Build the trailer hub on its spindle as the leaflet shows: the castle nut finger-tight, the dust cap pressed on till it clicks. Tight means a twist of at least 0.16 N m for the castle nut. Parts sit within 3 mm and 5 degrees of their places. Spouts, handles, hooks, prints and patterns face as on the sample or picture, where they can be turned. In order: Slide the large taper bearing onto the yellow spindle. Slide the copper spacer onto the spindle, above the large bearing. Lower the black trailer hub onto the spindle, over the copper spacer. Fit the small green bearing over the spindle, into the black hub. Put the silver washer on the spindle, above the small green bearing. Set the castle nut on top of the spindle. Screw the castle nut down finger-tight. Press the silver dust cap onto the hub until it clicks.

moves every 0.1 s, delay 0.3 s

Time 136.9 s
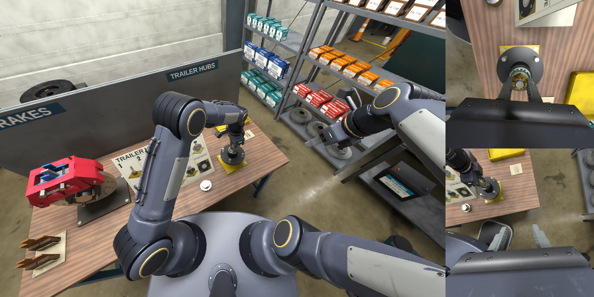C555 R578600325486593533593500538054e569532231 L514660361500600500471500596029e475556310 E500555

L498500501500555500500
L498500501500555500500
L498500501500556500500
L498500502500556500500
L499500502500556500500
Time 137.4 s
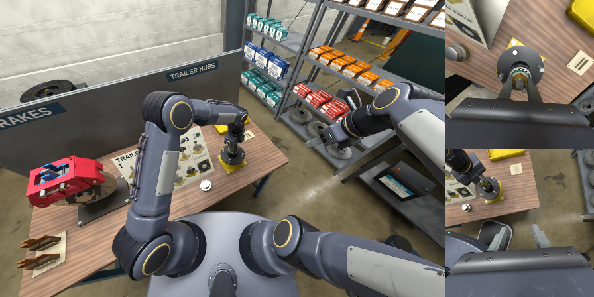C555 R578600325486593533593500538054e569532231 L514660361500600500565500576029e467558315 E500555

L499500502500556500500
L499500502500550500500e491508507
L500500502500543500500
L500500502500533499516
L500499502500524499500
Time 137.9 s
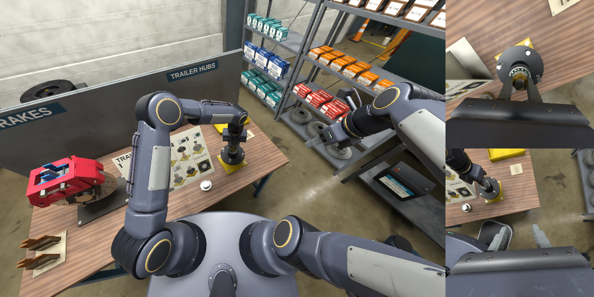C555 R578600325486593533593500538054e569532231 L514660361500600500599500484029e460562320 E500555

L500499502500514499500
L500499502501506499500
L500500499500494500500
L500500497500480500500
L500499498500466500500
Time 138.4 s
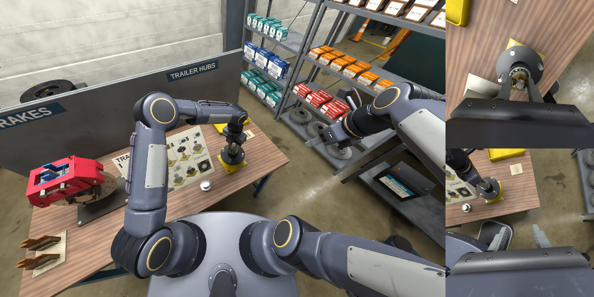C555 R578600325486593533593500538054e569532231 L513659362500600500576500435039e456565321 E500555

L499499499500454500500
L499499499500447500500
L499499499500444500500
L499499499500445500500
L499499499500444500500
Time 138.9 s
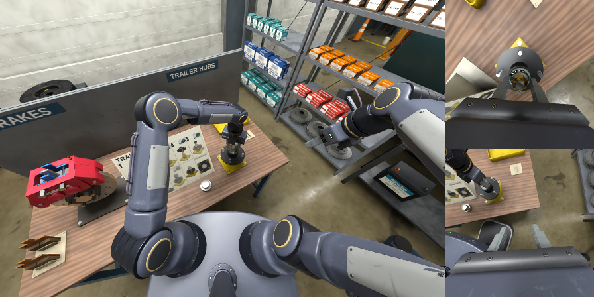C555 R578600325486593533593500538054e569532230 L514660361500600500596500472045e459563320 E500555

L499500499500444500500e517493490
L500500499500444500500
L500499499500445500500
L499499499500445500500
L499499499500445500500
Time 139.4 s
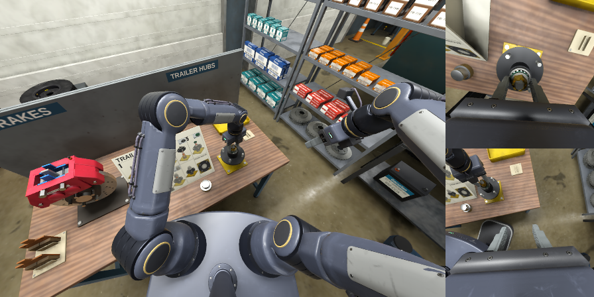C555 R578600325486593533593500538054e569532230 L513660361500600500574500567045e466559315 E500555

L499500499500444501500
L499500499500444501500
L499499499500445500500
L499499499500444500500
L499499499500445500500e519499489
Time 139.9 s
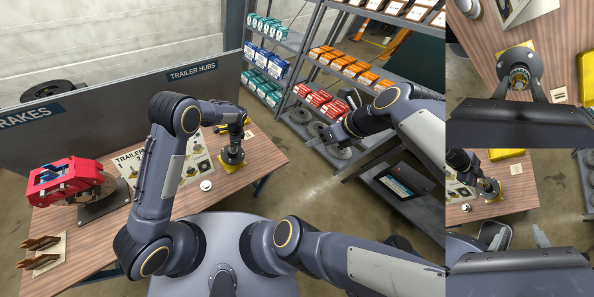C555 R578600325486593533593500538054e569532230 L514660361500600500482500598045e474556310 E500555

L499499499500445500500
L499499499500445500500
L499500499500444500500
L499499499501444500500
L499500498500445500500
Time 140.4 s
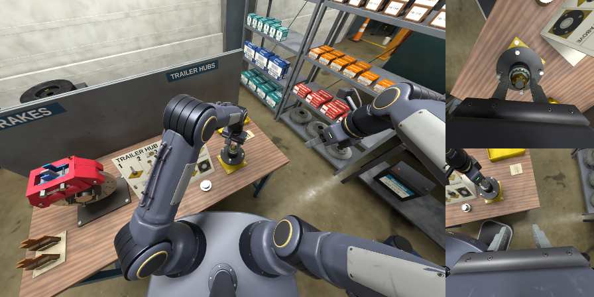C555 R578600325486593533593500538054e569532230 L513660361500600499407500538045e484556305 E500555

L499499499500445500500
L499499500500445500500
L500499499500445500500e520508489
L499499499500444500500
L499500499500444500500
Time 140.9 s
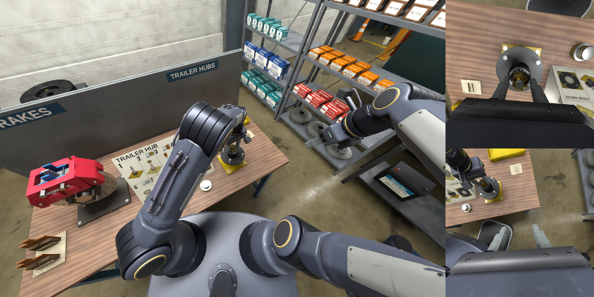C555 R578600325486593533593500538054e569532230 L513660361500600500420500440045e492557300 E500555

L499500499501444500500
L499499499500444500500
L499499499500450500500
L499499500500456500500
L499500499500466500496
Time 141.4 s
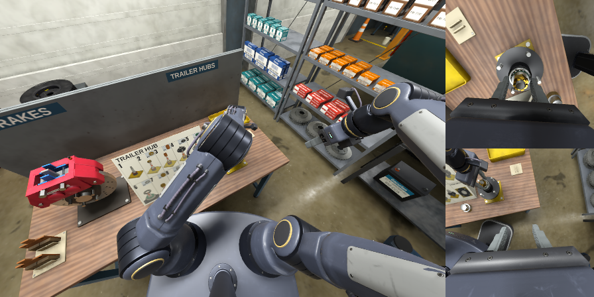C555 R578600325486593533593500538054e569532230 L513660361500600500508500400045e502561295 E500555

L499499499500476500500
L499500499500486500500
L499499499500494500500
L499499499500498500500
L499499499500500500496
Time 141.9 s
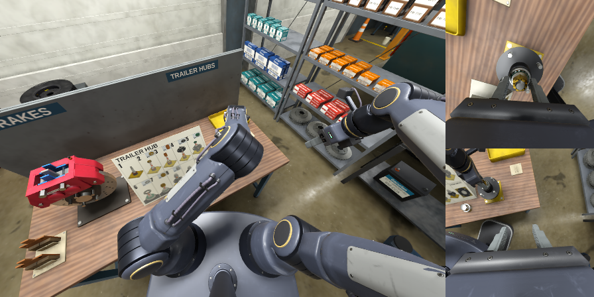C555 R578600325486593533593500538054e569532230 L513660361500600500571500429045e507565292 E500555

hold
L499499499500500500496
hold
L499499499501500500496
hold
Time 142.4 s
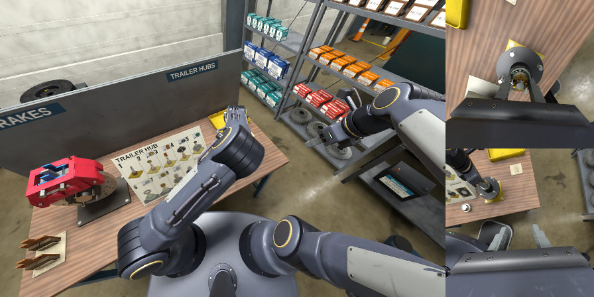C555 R578600325486593533593500538054e569532230 L513660361500600500575500434037e507565292 E500555

L499500500500500500496
hold
L499500500500500500496
L499500500500507500500e501501500
L499500500500519500500
L499500500500533500500
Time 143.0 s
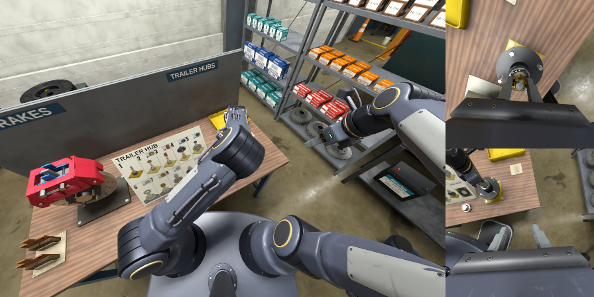C555 R578600325486593533593500538054e569532231 L513660361500600500575500434029e507565292 E500555

L499500500500544500500
L499500500500551500500
L499500500500554500500
L498500500500553500500
L498500500500553500500e486494508
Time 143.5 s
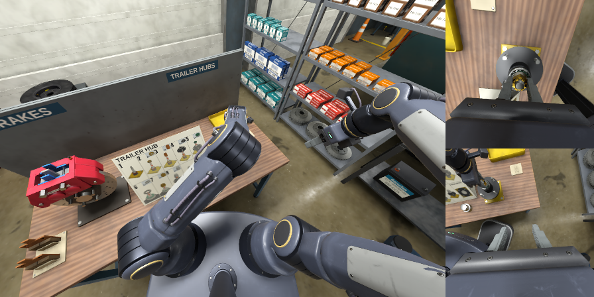C555 R578600325486593533593500538054e569532231 L514660361500600500541500409029e504563293 E500555

L498500500500553500500
L499500501500554500500
L499500501500549500500
L499500501500542500500
L499500501500533500500
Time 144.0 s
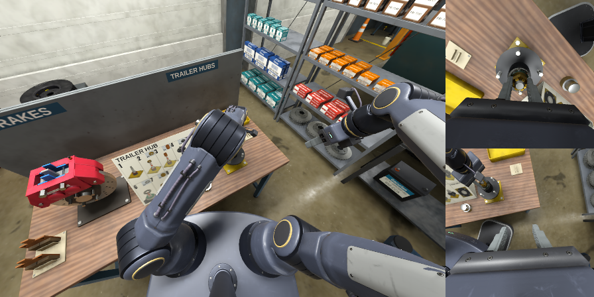C555 R578600325486593533593500538054e569532231 L513660361500600500448500414029e496559297 E500555

L499500501500524500500
L499500501500516500500
hold
hold
hold
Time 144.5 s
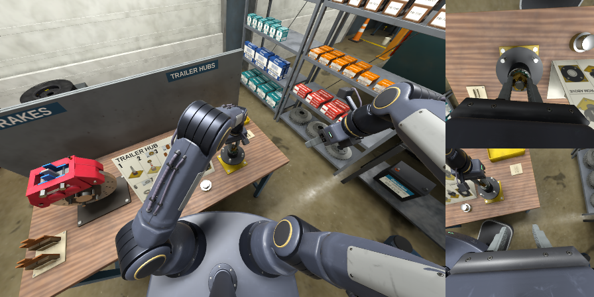C555 R578600325486593533593500538054e569532231 L514660361500600500406500466029e490556301 E500555

L499500501500513500500
L499500501500527500500
L499500501500540500500
L499500501500549500500e487500509
L499500501500552500500
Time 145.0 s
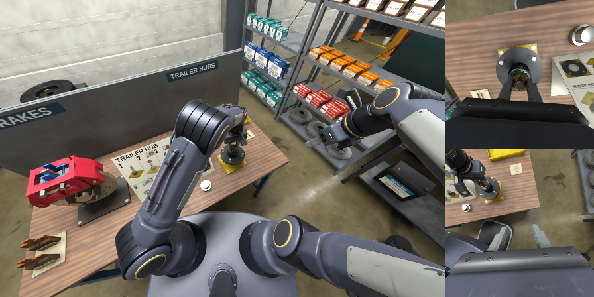C555 R578600325486593533593500538054e569532231 L513660361500600500403500477029e489556302 E500555

L500499501500554500500
L500499501500553500500
L500499501500552500500
L500499501500546500500
L500499501500539500500
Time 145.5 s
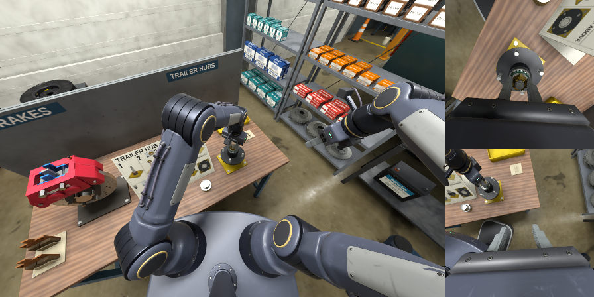C555 R578600325486593533593500538054e569532231 L513660361500600500419500558029e481555306 E500555

L500499501500528500500
L500499501500519500500
L500499501500510499500
hold
hold
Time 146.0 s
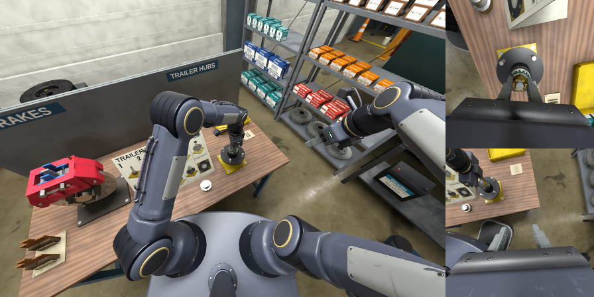C555 R578600325486593533593500538054e569532231 L513660361499600500480500598029e475556310 E500555

L500499500500513500500
L500499500500527500500
L500499500500541500500e491503507
L500499500500549500500
L500499500500552500500
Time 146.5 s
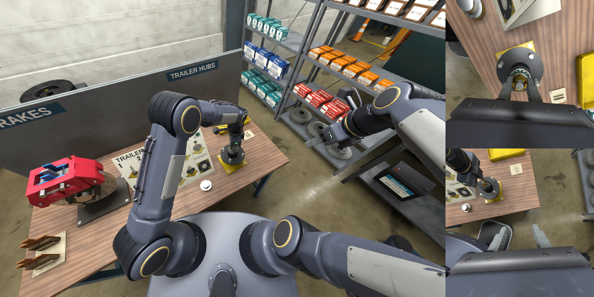C555 R578600325486593533593500538054e569532231 L513660361500600500495500600029e473556311 E500555

L500499500499554500500
L500499500499554500500
L500499500500552500500
L500499500500545500500
L500499500500537500500
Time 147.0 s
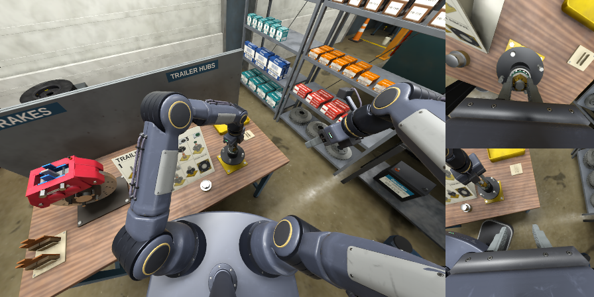C555 R578600325486593533593500538054e569532230 L513660361500600500572500570029e467559315 E500555

L500499500500527500500
L499499500500519500500
L499499500500510500500
hold
hold
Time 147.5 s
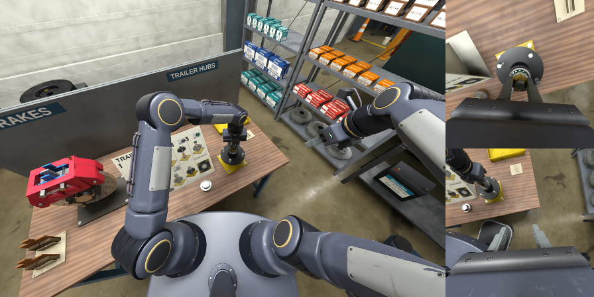C555 R578600325486593533593500538054e569532230 L514660361500600500600500503029e461562319 E500555

L499499500500509500500
L499499500500518500500
L499499500500526500500
L499499500500532500500
L499499500500530500500e496504503
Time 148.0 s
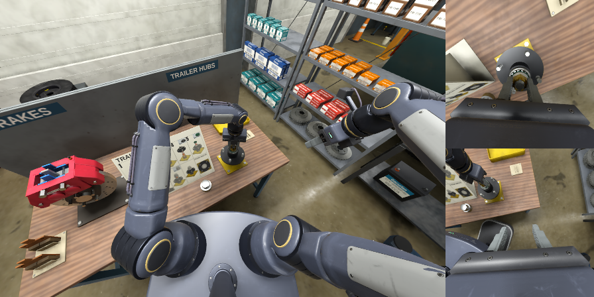C555 R578600325486593533593500538054e569532230 L513660361500600500599500489029e460562319 E500555

L499499500500525500500
L499499500500518500500
L499499500500513500500
L499499500500507500500
hold
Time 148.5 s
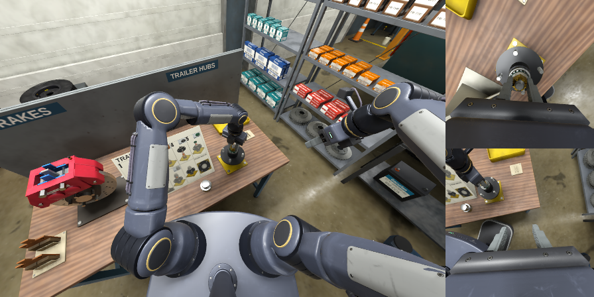C555 R578600325486593533593500538054e569532230 L514660361500600500582500443029e457564321 E500555

hold
L499499500500500500516
hold
hold
hold
hold
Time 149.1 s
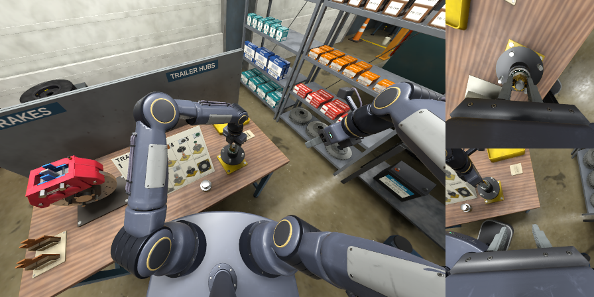C555 R578600325486593533593500538054e569532230 L514660361500600500574500433029e457565321 E500555

hold
L499499499500498500500
L499499499500487500500
L499499499500474500500
L499499499500462500500
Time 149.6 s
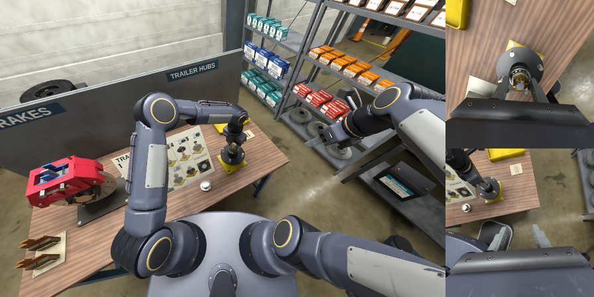C555 R578600325486593533593500538054e569532230 L514660361500600500575500434045e457565321 E500555

L500499499500453500500
L500499499500448500500
L499499499500447500500
L499499499501449500500
L499499499501448500500
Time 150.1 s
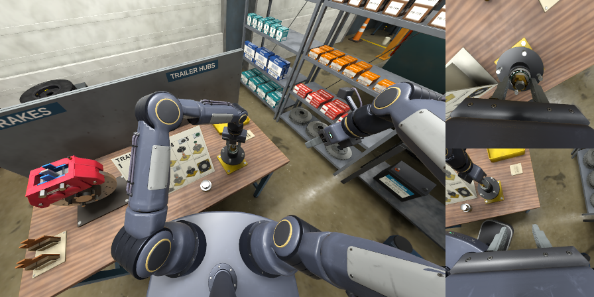C555 R578600325486593533593500538054e569532230 L514660361500600500599500489045e460563319 E500555

L499499499500448500500
L499499499500449500500
L499499499500456500500e515495492
L500499499500465500496
L500500499500473500500
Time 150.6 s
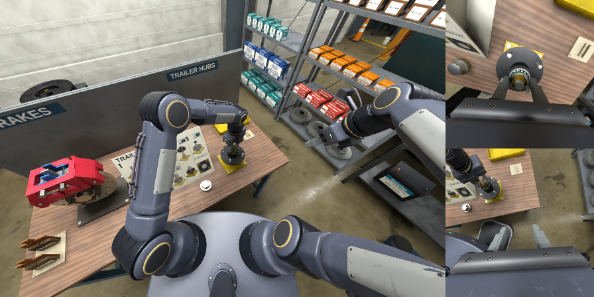C555 R578600325486593533593500538054e569532230 L513660361500600500567500574045e466559315 E500555

L499500499500481500500
L498499499500491500496
L499499499500497500500
L499499499500500500496
hold
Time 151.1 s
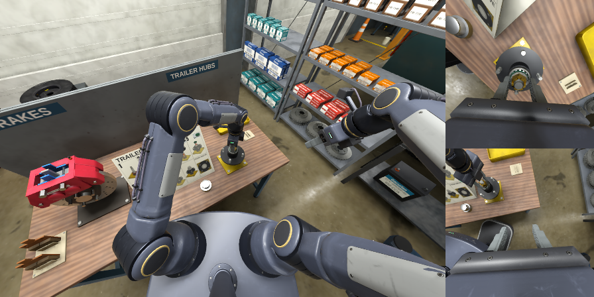C555 R578600325486593533593500538054e569532230 L513660361500600500521500598038e471557312 E500555

L499499499500500500496
hold
L499499500500500500496
hold
hold
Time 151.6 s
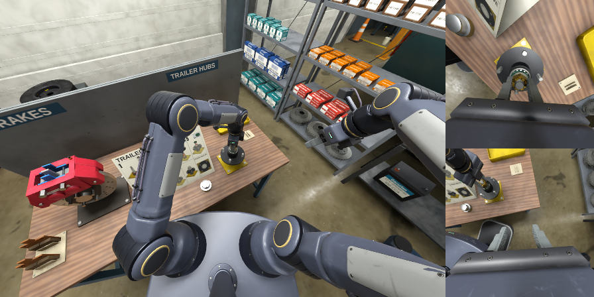C555 R578600325486593533593500538054e569532230 L513660361500600500520501598030e472557312 E500555

L500499500501513500500
L500499500501527499496
L500499500500539499500
L500499500500547499500
L500499500500551499500
L499499500500552499500
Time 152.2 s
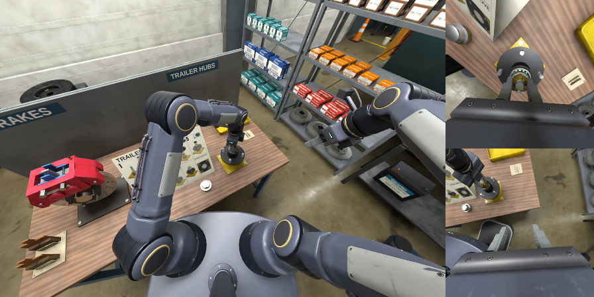C555 R578600325486593533593500538054e569532230 L513660361499600500537501593029e470557313 E500555

L499499500500553499500
L499499500500552499500
L500499500500554499500
L499499500500551500500
L499499500500544500500
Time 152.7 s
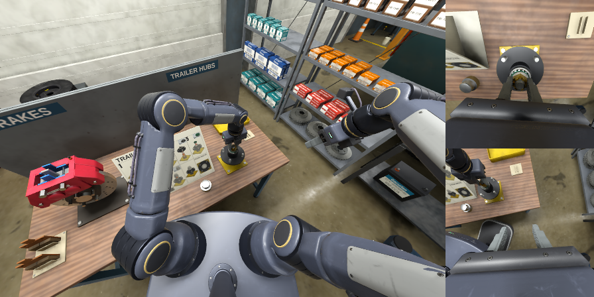C555 R578600325486593533593500538054e569532230 L513660361499600500596500529029e463560317 E500555

L499499500500536500500
L499499500500526500500
L499499500500519500500
L499499500500510500500
L499499500500504500500
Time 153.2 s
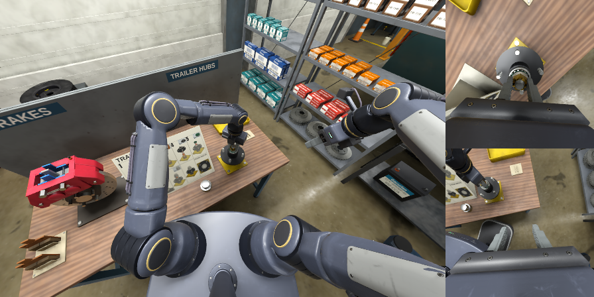C555 R578600325486593533593500538054e569532230 L513660361500600501585500448029e457564321 E500555

hold
hold
L499499500500501500516
hold
hold
hold
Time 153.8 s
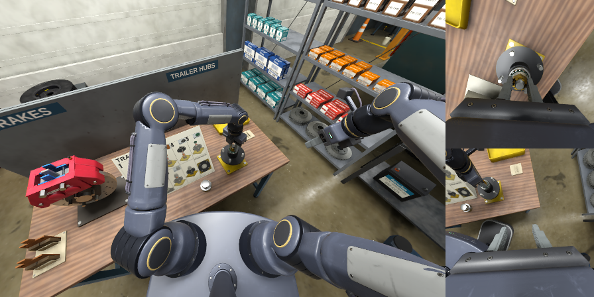C555 R578600325486593533593500538054e569532230 L514660361500600500575500434029e456565322 E500555

hold
hold
L499499499500493500500e504498498
L499499499500481500500
L500499499500467500500
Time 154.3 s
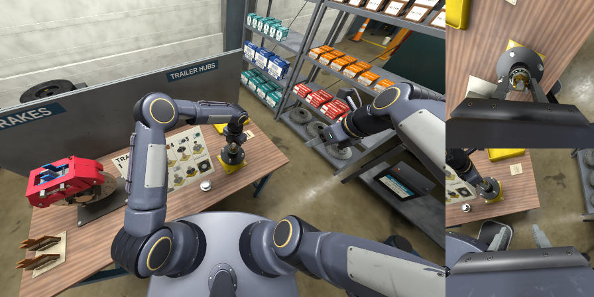C555 R578600325486593533593500538054e569532230 L513660361500600500575500433045e456565322 E500555

L500499499500456500500
L500499499500450500500
L499499499500449500500
L499499499501448500500
L499499499501448500500
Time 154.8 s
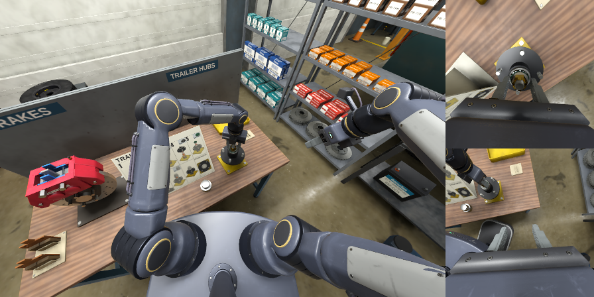C555 R578600325486593533593500538054e569532230 L514660361500600500598500479045e459563320 E500555

L499499499500448500500
L499500499500449500500
L499500499500452500500e515494491
L499499499500459500500
L499499499500469500496
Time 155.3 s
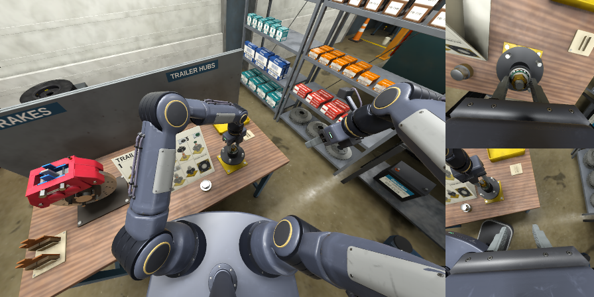C555 R578600325486593533593500538054e569532230 L514660361500600500574500567045e465559316 E500555

L499499499500477500500
L499499499500486500500
L499499500500494500496
hold
L499500499500501500496
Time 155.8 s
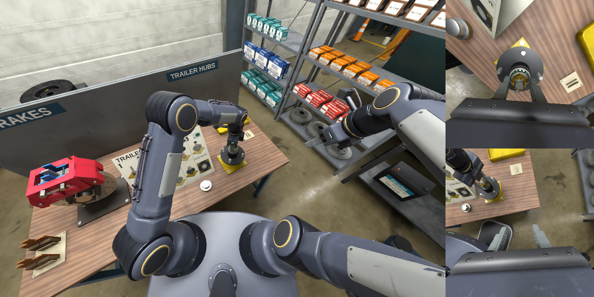C555 R578600325486593533593500538054e569532230 L513660361500600500522500597041e471557312 E500555

hold
L499499499501500500496
hold
L500499500500500500496
hold
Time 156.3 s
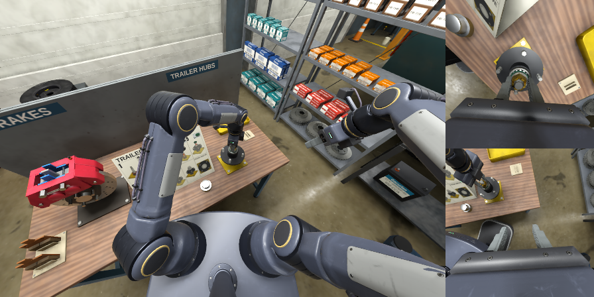C555 R578600325486593533593500538054e569532230 L513660361499600499520501598029e471557312 E500555

L500499500500500500496
L500499500500507499500
L500499500500519499500
L500499500500533500500
L500499500500544500500
L500499500500551499500
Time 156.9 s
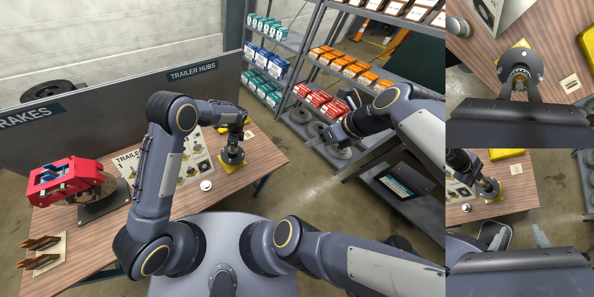C555 R578600325486593533593500538054e569532230 L513660361500600500526500597029e471557312 E500555

L500499500500553499500
L500499500500554499500
L500499500500554500500
L500499500500554500500
L500499500500555499500
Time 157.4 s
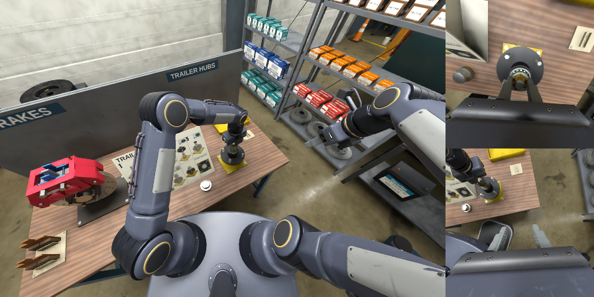C555 R578600325486593533593500538054e569532230 L513660361500600500588501547029e465560316 E500555

L500499499500551499500
L499499499500545500496
L499499499500535500500e495504503
L499499499500526500500
L498499499500516500500
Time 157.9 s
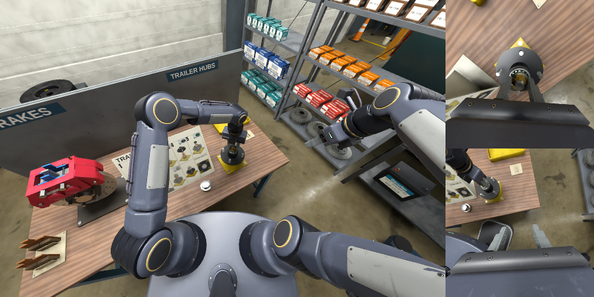C555 R578600325486593533593500538054e569532230 L514660361500600500592500461034e458564320 E500555

hold
L498499499500502500506
L498499499500500500506
hold
hold
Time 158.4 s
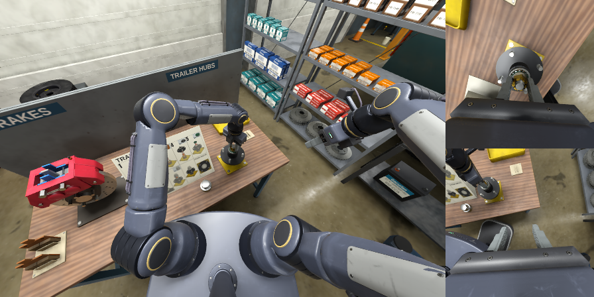C555 R578600325486593533593500538054e569532230 L514660361500600500575500434032e456565321 E500555

L498499499500499500506
hold
hold
L498499499500499500515
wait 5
L500499499501493500500
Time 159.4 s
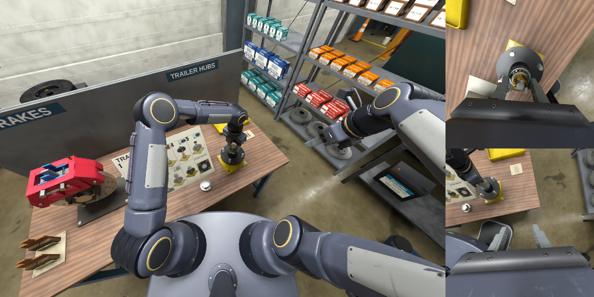C555 R578600325486593533593500538054e569532230 L513660361500600500575500433046e456565321 E500555

L500499499501480500500
L500498499500466500500
L499498499500453500500
L499497499500446500500
L499497499500445500500
L499497500500444500500
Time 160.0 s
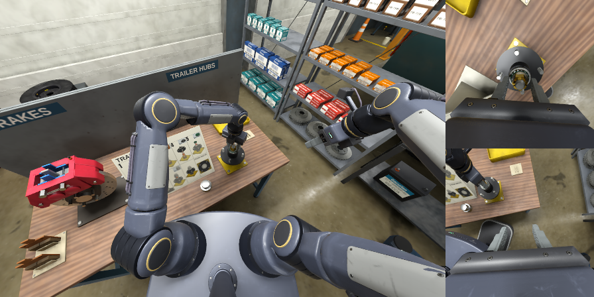C555 R578600325486593533593500538054e569532230 L514660361500600500590500456046e458563320 E500555

L499498499500443500500
L499498499500445500500
L499497499500445500500
L500497499500444500500
L500497499500443500500
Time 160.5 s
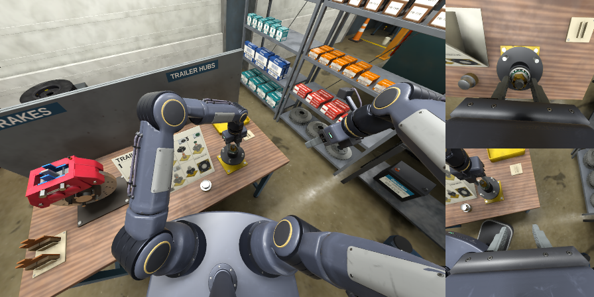C555 R578600325486593533593500538054e569532230 L513659361500600500585500552046e464559316 E500555

L499497499500444500500e519494488
L499497499500444500500
L499498499500445501500
L499498499500443501500
L499497499500444500500
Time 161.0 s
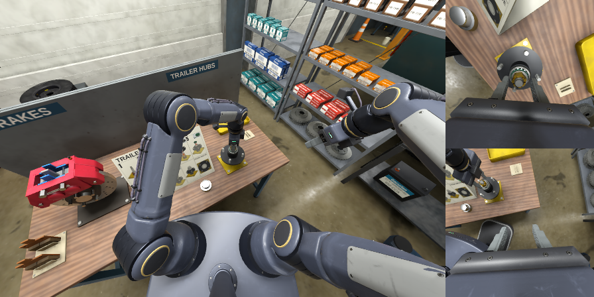C555 R578600325486593533593500538054e569532230 L513658361500600500500500600046e472556310 E500555

L499497499500443500500
L499498499500445500500
L499498499500444500500
L499497499500444500500
L499497499500444500500
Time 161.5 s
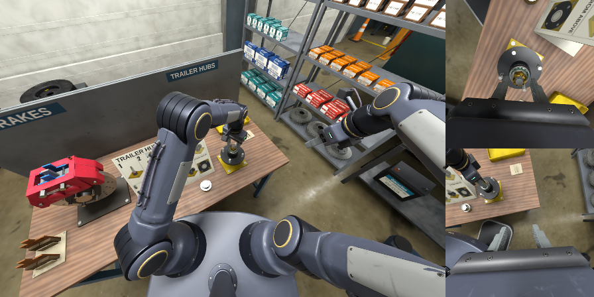C555 R578600325486593533593500538054e569532230 L513657361500600499415500553046e481554305 E500555

L499498499500444500500
L499498499500444500500e520505488
L499498499500449500500
L500497499501456500500
L499498499500466500500
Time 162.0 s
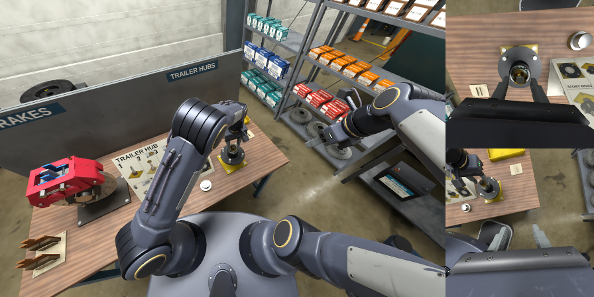C555 R578600325486593533593500538054e569532230 L513656361500600499411500455046e489555300 E500555

L499499498500476500500
L499492499500485500500
L499480499
L494471494500498499520
L484470484500497497500
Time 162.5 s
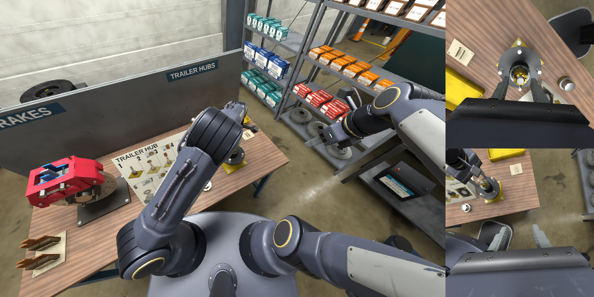C555 R578600325486593533593500538054e569532230 L513655361500600500463500407046e496557296 E500555

L474480474499494495500
L467497466499493494500
L465514463499494494500
L465522461498494494500
L468525463498494494500
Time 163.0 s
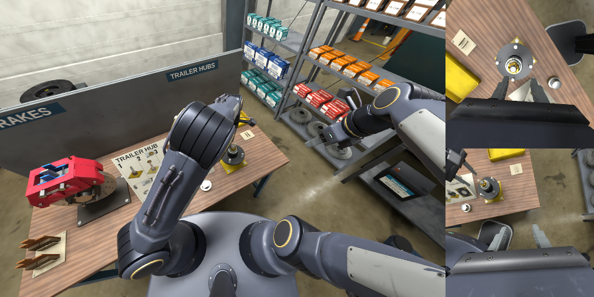C555 R578600325486593533593500538054e569532230 L508643356504600500473501404049e489547288 E500555

L469528464499494494500
L470530464499494494500
L470532465499494495500
L472533467499494495500
L475535471499494495500
